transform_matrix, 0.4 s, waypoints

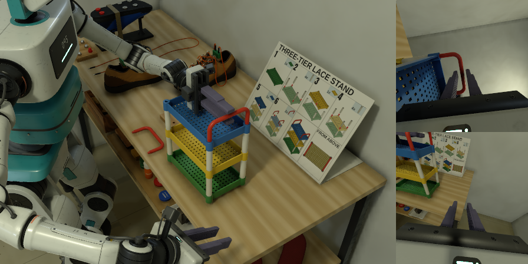R 587 -444 162, 61 60 -53, 70 -71 0, 30. L 604 -160 300, 60 -80 0, 0 0 100, 26. Camera 577 -1042 979, -5 77 -64, 100 5 -1
right matrix: 0.373 0.702 0.606 0.587 0.370 -0.712 0.597 -0.444 0.851 0.002 -0.525 0.162; gripper: 0.030
left matrix: 0.796 0.000 0.605 0.604 0.605 -0.002 -0.796 -0.160 0.001 1.000 -0.002 0.300; gripper: 0.026

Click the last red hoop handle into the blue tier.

right matrix: 0.373 0.703 0.606 0.587 0.370 -0.712 0.597 -0.444 0.851 0.001 -0.525 0.162
left matrix: 0.795 0.109 0.596 0.586 0.606 -0.149 -0.781 -0.138 0.003 0.983 -0.184 0.299
